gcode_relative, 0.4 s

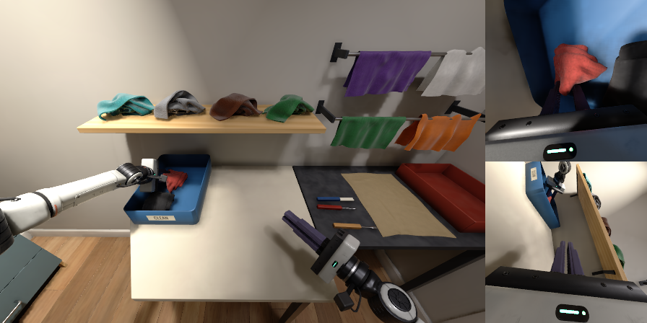R 440 -139 144, 78 63 0, 24 -30 92, 7. L 737 369 39, 72 -1 -69, -69 0 -72, 26. Base. Head 0 38. Camera 156 0 577, 79 0 -61, 0 -100 0

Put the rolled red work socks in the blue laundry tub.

T1 G91 G1 X0.0 Y0.0 Z0.0 A0.0 B0.0 C0.0 S8.3
T2 G91 G1 X5.2 Y-0.9 Z5.2 A0.0 B0.0 C0.0 S50.8
